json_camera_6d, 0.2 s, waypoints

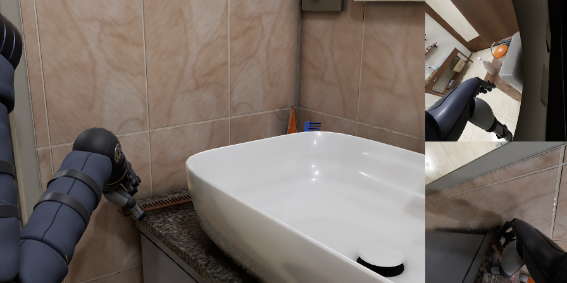R -148 138 961, 50 70 51, -53 -22 82, 18, tips 17 23 106, 18 69 108, 6 44 66, -9 40 58, -21 40 53. L -301 -228 1150, 1 96 28, -22 27 -94, 96, tips 15 12 123, 21 -106 124, 4 -106 125, -13 -107 122, -28 -104 102. Camera 402, -1 -96 -28
{"right": {"position": [-0.148, 0.138, 0.961], "rotation": [-0.683, 0.681, -0.264, -0.534, -0.219, 0.816], "gripper": 0.018, "thumb": [0.017, 0.023, 0.106], "index": [0.018, 0.069, 0.108], "middle": [0.006, 0.044, 0.066], "ring": [-0.009, 0.040, 0.058], "little": [-0.021, 0.040, 0.053]}, "left": {"position": [-0.301, -0.228, 1.150], "rotation": [0.975, 0.048, -0.215, -0.220, 0.272, -0.937], "gripper": 0.096, "thumb": [0.015, 0.012, 0.123], "index": [0.021, -0.106, 0.124], "middle": [0.004, -0.106, 0.125], "ring": [-0.013, -0.107, 0.122], "little": [-0.028, -0.104, 0.102]}}

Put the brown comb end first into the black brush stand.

{"right": {"position": [-0.143, 0.120, 0.959], "rotation": [-0.709, 0.660, -0.249, -0.520, -0.251, 0.817], "gripper": 0.003, "thumb": [0.017, 0.032, 0.104], "index": [0.019, 0.059, 0.104], "middle": [0.006, 0.044, 0.064], "ring": [-0.010, 0.040, 0.058], "little": [-0.021, 0.041, 0.052]}, "left": {"position": [-0.301, -0.228, 1.150], "rotation": [0.975, 0.048, -0.215, -0.220, 0.273, -0.937], "gripper": 0.096, "thumb": [0.015, 0.012, 0.123], "index": [0.021, -0.106, 0.124], "middle": [0.004, -0.106, 0.125], "ring": [-0.013, -0.107, 0.122], "little": [-0.028, -0.104, 0.102]}}
